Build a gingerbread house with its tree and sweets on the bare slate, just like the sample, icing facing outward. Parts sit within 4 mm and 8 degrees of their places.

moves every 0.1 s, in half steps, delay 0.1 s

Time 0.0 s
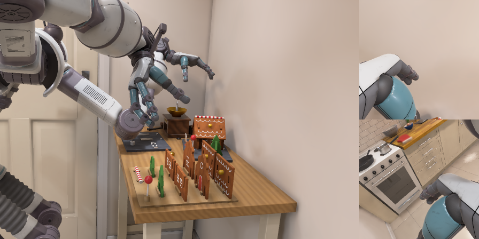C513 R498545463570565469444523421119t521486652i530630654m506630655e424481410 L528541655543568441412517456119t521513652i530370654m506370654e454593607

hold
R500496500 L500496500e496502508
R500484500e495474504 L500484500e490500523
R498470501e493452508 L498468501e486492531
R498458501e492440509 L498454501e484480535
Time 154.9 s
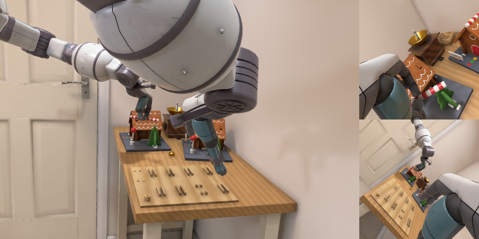C513 R521558423523588541465468588119t521486652i530630654m506630655e452467307 L468586617500600508484508402000t524456632i527429635m509445578e355512616

L495470613503458500500e517492499
L496478605503460500500e524494499
L497486594503462500500
L496498572501470502500
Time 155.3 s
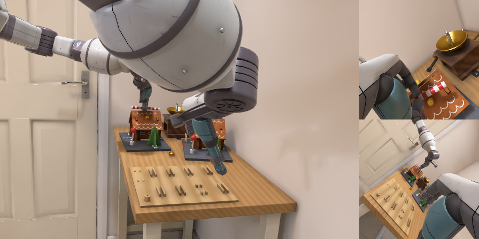C513 R520558423522588541465468588119t521486652i530630654m506630655e453467307 L467581642496600508517509402000t524456632i527429635m509445578e359511616

L498502552501478502500
L501508530503484500500
L501510514503490500500
L501506504
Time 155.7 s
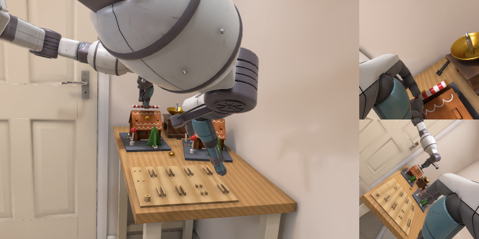C513 R521558424522588541465468588119t521486652i530630654m506630655e452467307 L466582648495600508527509404000t524456632i527429635m509445578e363513615

hold
hold
L499502498
L502504499502500499500
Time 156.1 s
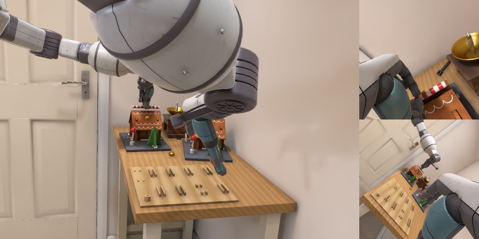C513 R520558423522588541465468588119t521486652i530630654m506630655e452467307 L466582648495600509527510404000t524456632i527429635m509445578e363513615

L502506499
L502506499
L500508500500500497500
L499510498
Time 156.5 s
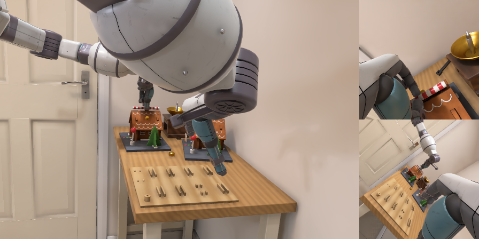C513 R521558423522588541465468588119t521486652i530630654m506630655e452467307 L467584648496600509527510404000t524456632i527429635m509445578e363514615

L499510498
L500508500
L500506500
hold
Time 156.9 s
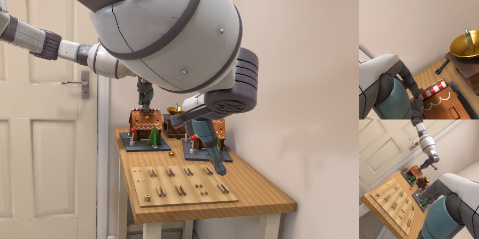C513 R521558423522588541465468588119t521486652i530630654m506630655e452467307 L467586648497600509527510404000t524456632i527429635m509445578e363514615

L500502500
Lt500497500i501504499
hold
hold
Lt500498499i500503498
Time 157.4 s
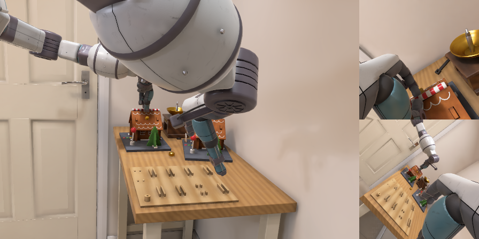C513 R520558423522588541465468588119t521486652i530630654m506630655e452467307 L467585648497600509527510404000t524456633i527429635m509445578e363514615

Lt500499499i500501499
Lt500501500i500499500
hold
Lt500501500i500499500
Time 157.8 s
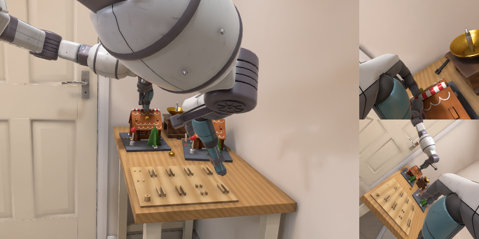C513 R521558423522588541465468588119t521486652i530630654m506630655e453467307 L467586648497600509527510404000t524456632i527428636m509445578e363514615

Lt500502500
Lt500504500i499497499
Lt500509502i499493500m500501504
Lt500510502m500500507
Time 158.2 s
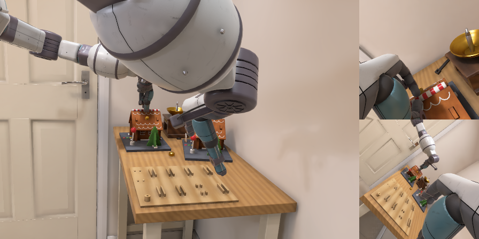C513 R521558423522588541465468588119t521486652i530630654m506630655e453467307 L467586648497600509527510404005t524460632i527425635m509445579e363514615

Lt500505501m500500507
Lt500499500m500500508
L500494500m500500507
L500488500m500501506
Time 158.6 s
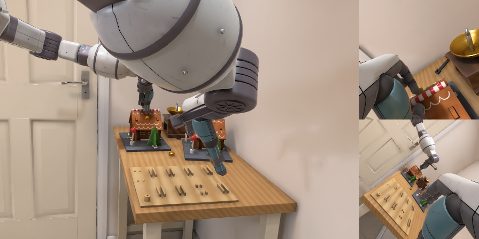C513 R521558423522588541465468588119t521486652i530630654m506630655e452467307 L467585648497600509527510404010t524463633i526421636m509445590e363514615

L499476498503500498500
L496466495505500496500t501502500i500498500
L490450487509500493500t500505500i499494500
L483438478514500489500t500509500i499491499
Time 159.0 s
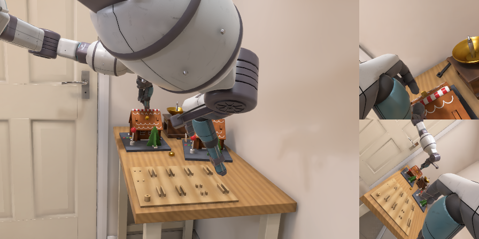C513 R521558424522588541465468588119t521486652i530630654m506630655e452467307 L466576646501599515528514405014t524466633i526417636m509446592e360512616

L472432468519500485500t500510500i499490499e456468509
L466432460524500481500t499511504i498490504
L468440459521500481500t496511510i497490510
L472454464519500485500t496511515i497491514
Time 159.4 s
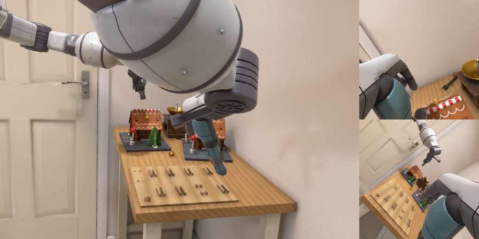C513 R520558423522588541465468588119t521486652i530630654m506630655e453467307 L459562638515594531530525408035t522480640i523403643m509446592e349506618

L480470475513498490500t499510514i498492513
L488482484508498494500
hold
Lt500502501
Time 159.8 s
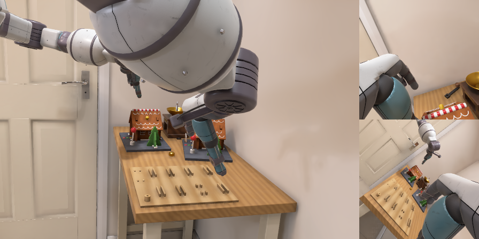C513 R521558423522588541465468588119t521486652i530630654m506630655e453467307 L457558636518592536532529410046t522488652i521397653m509446592e346504618

Lt500499500
L500500500
Lt500499500
hold
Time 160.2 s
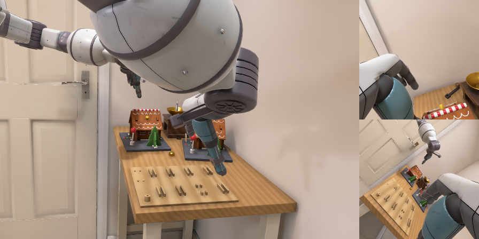C513 R521558423522588541465468588119t521486652i530630654m506630655e452467307 L457558636518592536532529410045t522487652i521397653m509446592e346504618

hold
hold
hold
hold
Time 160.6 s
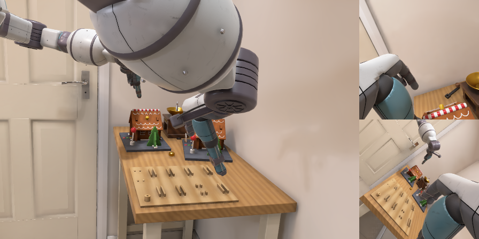C513 R521558423522588541465468588119t521486652i530630654m506630655e452467307 L457558636518592536532529410045t521487652i521397653m509446592e346504618

hold
hold
hold
hold
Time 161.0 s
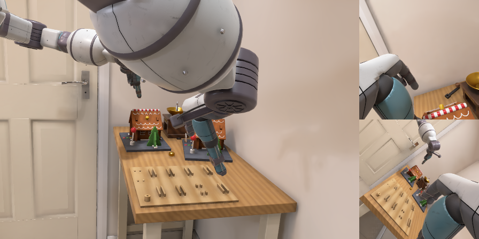C513 R521558423522588541465468588119t521486652i530630654m506630655e452467307 L457558636518592536532529410045t521487652i521397653m509446592e346504618

done
